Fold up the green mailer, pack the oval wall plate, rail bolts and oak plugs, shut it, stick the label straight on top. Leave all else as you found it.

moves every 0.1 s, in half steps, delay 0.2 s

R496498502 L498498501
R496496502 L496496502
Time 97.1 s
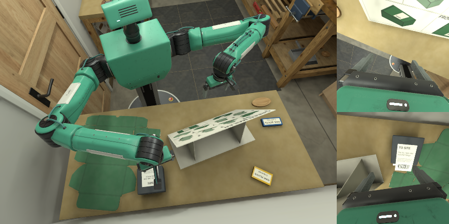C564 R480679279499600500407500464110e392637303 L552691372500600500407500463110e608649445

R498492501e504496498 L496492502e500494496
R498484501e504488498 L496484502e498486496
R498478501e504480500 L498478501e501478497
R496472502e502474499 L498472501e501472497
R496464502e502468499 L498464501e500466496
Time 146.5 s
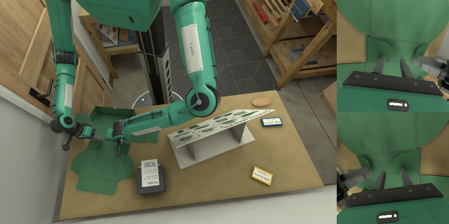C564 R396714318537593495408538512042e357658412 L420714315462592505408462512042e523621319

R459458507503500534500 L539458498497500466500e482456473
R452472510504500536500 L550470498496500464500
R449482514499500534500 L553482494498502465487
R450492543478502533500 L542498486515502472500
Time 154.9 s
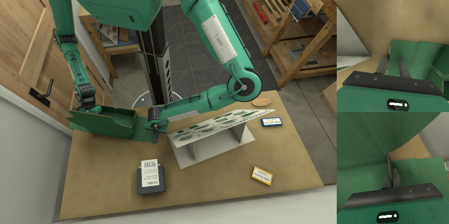C564 R382719339492582444401500515003e346659451 L472720328491600502403490523033e556617330

L488498499495502504500
L489496501484502508500
L489494501474500511500
L489492501474494515500
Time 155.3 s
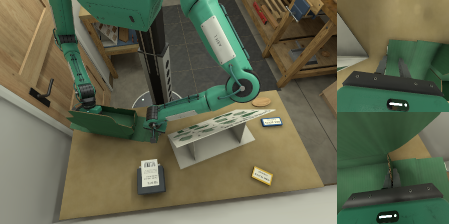C564 R382719339491582444401500515003e345659451 L471720328489599497403490523033e556617331

L487490500478488520500
L487484500487492524500
L487480502498500528500e535482516
L486474503503504525500
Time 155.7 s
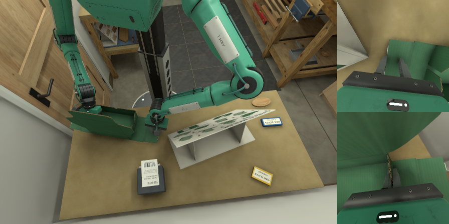C564 R382719339491582444401500515003e345659451 L471718328479596481403483520034e563619337

L482472504503504521500
L478470504505504511500
L473468504509506505500
L467468505513506498500
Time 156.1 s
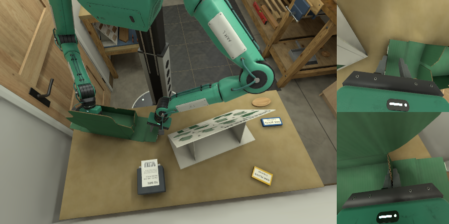C564 R382719339491582444401500515003e345659451 L470714328468593484407471521034e567615338

L463470507514504493500
L466476508508502489500
L471482505498500487500
R499520503 L470496506492500488500
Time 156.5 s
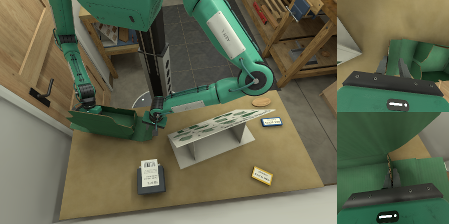C564 R382719339491583444401500515003e346659451 L465708329472596492406475521032e563613332

R499514503 L468512507489498487500e451528482
L477528507488496479500
L487534506486494471500
L496524506489494478500
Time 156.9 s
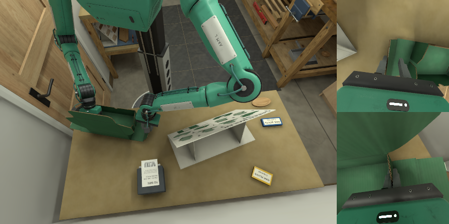C564 R382719339491583444401500515003e345659451 L460710330483597485403486521032e553618329

hold
hold
L498500501500500500468
hold
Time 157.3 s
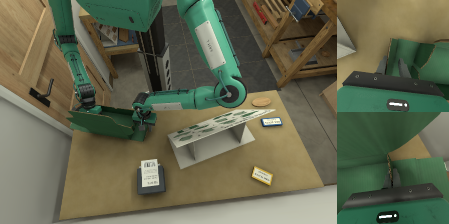C564 R382719339492583444401500515003e345659451 L459713330493598480402496519032e548622329

hold
hold
R496514502
hold
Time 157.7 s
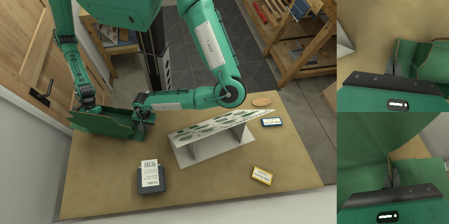C564 R382719339492583444401500515003e346659451 L458713331492598480402495519002e547622329

hold
L503488501500500496500
L500472500498500492500
L490458503498500487500
L482452504497500486500
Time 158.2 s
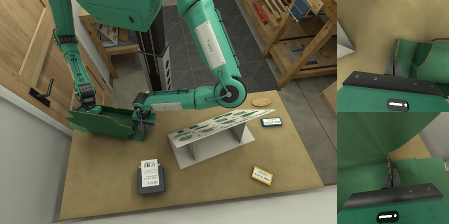C564 R382719339492583444401500515003e345659451 L458710331493598480402497519002e547622328

L468448507497500481500e441496471
L455450509497500479500e422498467
L447460510496500478500e405504471
L443470510496500478500
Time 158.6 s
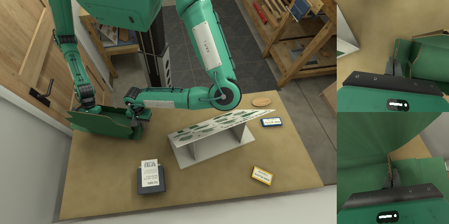C564 R382719339492583444401501515003e345659451 L452700332506597478402510519002e536621323

L444480509497500479500
L453488510497500481500
L468494507497500486500
L479498503498500492524
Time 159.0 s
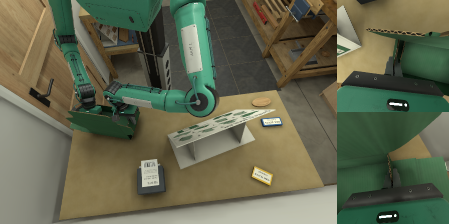C564 R382719339492583444401500515003e346659451 L443696334519595475405524518002e517624320

L490500503
hold
hold
L494500501501500502516
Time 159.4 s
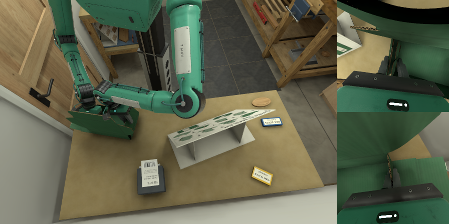C564 R382719339492583444401500515003e346659451 L439696334525593474406530518026e512624320

L470510503494494505500
L447518506487490511507
L449520505486494516500e470516511
L463516502486502520500
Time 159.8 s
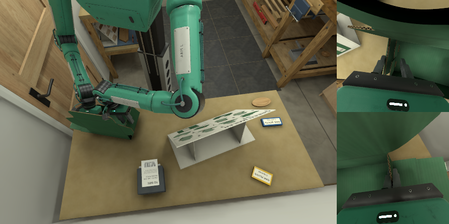C564 R382719339492583444401500515003e346659451 L434698335522593471404526513050e508627322

L475516499483506524500
L479518499482508522494
L480518496483506520500
L479518499485506514491
